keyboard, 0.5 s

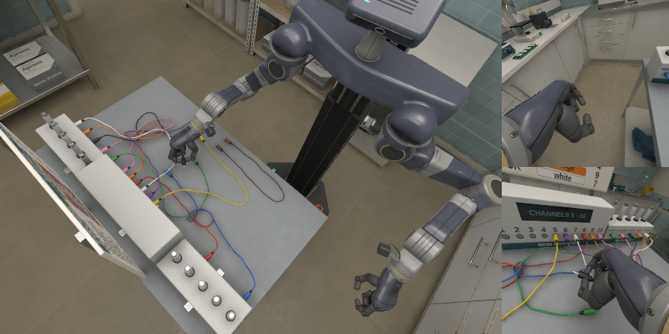R -153 910 493, 2 90 -43, -97 -8 -21, 1, tips 17 35 106, 18 57 108, 7 45 63, -10 42 56, -22 42 51. L 382 852 61, -42 91 6, 13 0 99, 10, tips 17 -29 107, 17 -65 108, 6 -43 74, -10 -40 66, -21 -39 60. Base. Camera 982, 9 88 47, 100 -10 0

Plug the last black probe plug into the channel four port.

R> d3 r8 s54 e20 j2 x1
